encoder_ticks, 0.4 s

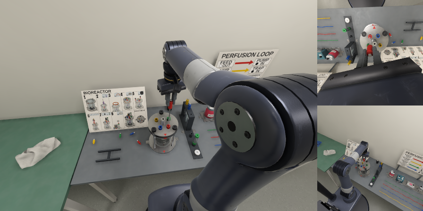R joints -6 11 81 0 88 -9, 434 42 383, 0 0 -100, -27 96 0, 17. Torso joints 533. Base. Head -7 44. Camera 22 144 763, 72 -8 -69, -11 -99 0
1976,2177,2971,2049,3045,1942,17,533,0,0,2048,1973,2544

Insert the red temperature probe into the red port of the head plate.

1975,2192,3031,2049,2970,1944,0,533,0,0,2048,1974,2544
